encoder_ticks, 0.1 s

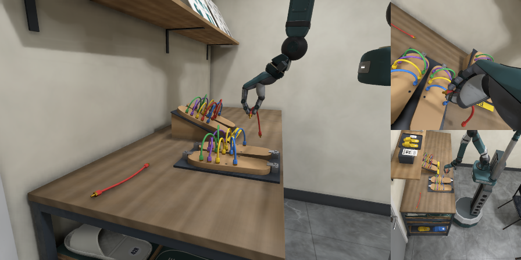R joints 0 32 144 -33 7, 447 22 175, 0 7 -100, 100 -8 -1, 2, tips 17 38 124, 24 57 125, 6 53 125. Torso joints 784. Base. Camera 219 822 307, 48 -84 -25, -87 -50 1
2043,2416,3686,1671,2124,2,17,38,124,24,57,125,6,53,125,784,0,0,2048

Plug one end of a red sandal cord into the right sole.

2038,2527,3684,1495,2038,0,17,52,119,22,50,122,6,46,122,784,0,0,2048
